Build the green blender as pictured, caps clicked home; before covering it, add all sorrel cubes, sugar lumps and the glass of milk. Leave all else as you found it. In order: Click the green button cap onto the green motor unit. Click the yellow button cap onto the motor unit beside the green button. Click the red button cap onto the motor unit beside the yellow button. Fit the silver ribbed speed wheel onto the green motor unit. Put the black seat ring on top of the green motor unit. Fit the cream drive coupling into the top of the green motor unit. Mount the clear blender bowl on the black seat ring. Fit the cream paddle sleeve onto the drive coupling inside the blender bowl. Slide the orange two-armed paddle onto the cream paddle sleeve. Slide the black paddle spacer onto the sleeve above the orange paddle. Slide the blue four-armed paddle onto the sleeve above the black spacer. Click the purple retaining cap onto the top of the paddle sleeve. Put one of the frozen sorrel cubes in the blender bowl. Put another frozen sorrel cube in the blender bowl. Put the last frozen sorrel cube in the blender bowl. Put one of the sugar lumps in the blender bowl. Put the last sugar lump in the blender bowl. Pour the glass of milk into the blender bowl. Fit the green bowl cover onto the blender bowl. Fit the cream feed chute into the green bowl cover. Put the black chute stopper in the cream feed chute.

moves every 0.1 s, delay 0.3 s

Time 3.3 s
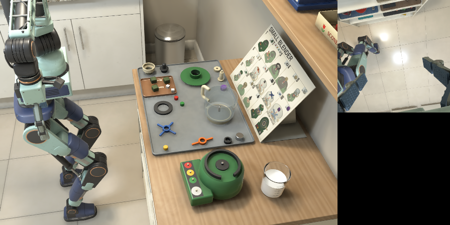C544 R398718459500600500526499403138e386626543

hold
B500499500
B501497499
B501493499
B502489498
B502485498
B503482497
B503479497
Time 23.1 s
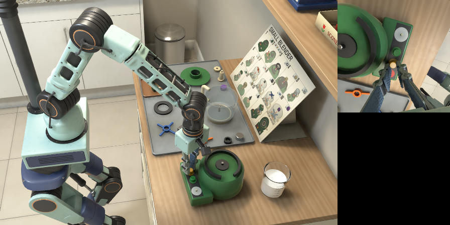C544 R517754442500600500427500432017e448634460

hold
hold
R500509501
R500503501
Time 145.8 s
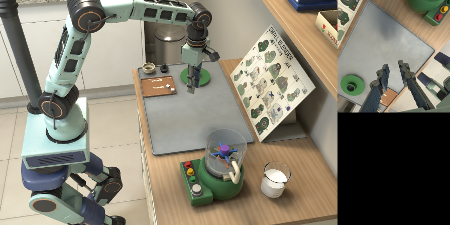C544 R519722513500600499449499414028e444629478

R480530549501499500500
R480531548
R480532549501499500500
R481531547
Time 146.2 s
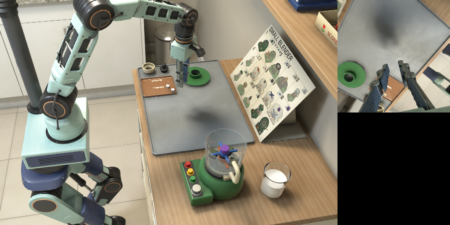C544 R510735535500600499450499413028e449632485

R481529544501499500500e517515524
R485524534e514514519
R490518523
R496511511
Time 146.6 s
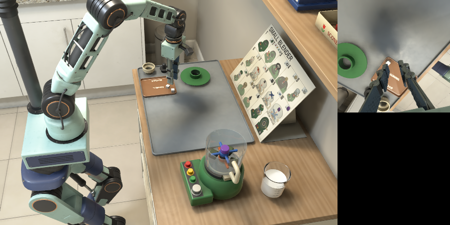C544 R501749557500600499452499412028e457639496

R499506503
R500503500
hold
hold
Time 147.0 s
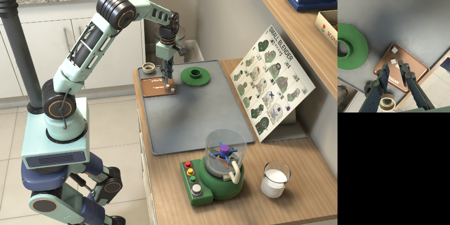C544 R498756565500600500452500412028e459642501

hold
R500506499499499500500
R500512498
R500517498
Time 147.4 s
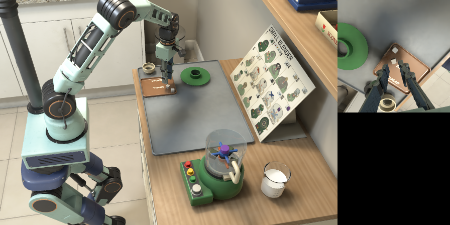C544 R498756565500600500452500412028e459642501

R500517499
R500513500
R500508500
R500504500
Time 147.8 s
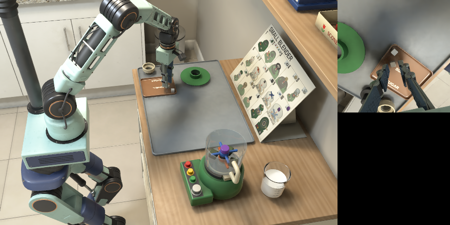C544 R498763565500600499453499412028e462644502

hold
hold
R500500500500500500485
hold
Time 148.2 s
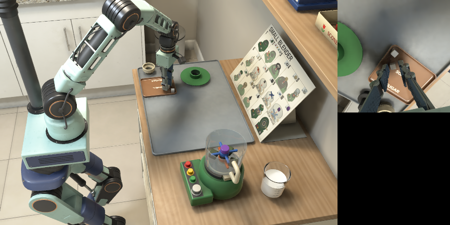C544 R498765565500600499453499412028e463645503

hold
hold
R500499500500500500497
hold
hold
